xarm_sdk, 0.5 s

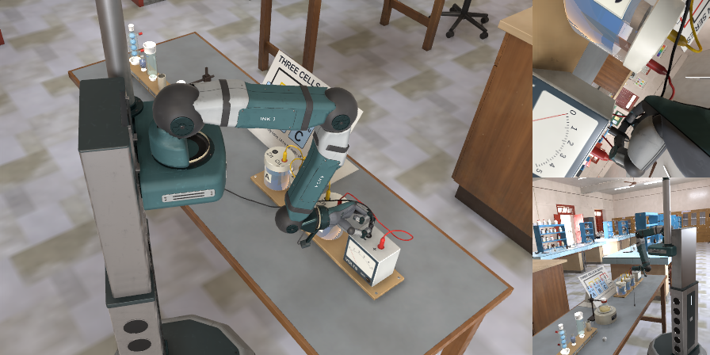R 552 -51 157, 76 -62 -18, 64 76 11, 0, tips 18 35 106, 19 55 108, 7 45 62. Base. Camera -8 -966 1293, 19 70 -69, 97 -22 5
arm.set_servo_cartesian([552.3, -50.9, 157.1, 148.7, 78.1, 108.9])
arm.set_gripper_position(1)
arm.move_thumb(17.7, 35.3, 105.9)
arm.move_index(19.0, 55.3, 107.7)
arm.move_middle(6.7, 45.4, 62.2)
base.move(0.0, 0.0, 0.0)

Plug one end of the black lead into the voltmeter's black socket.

arm.set_servo_cartesian([552.3, -50.9, 140.1, 148.7, 78.2, 108.8])
arm.set_gripper_position(0)
arm.move_thumb(20.7, 56.3, 92.9)
arm.move_index(22.9, 35.3, 93.7)
arm.move_middle(6.8, 45.4, 63.2)
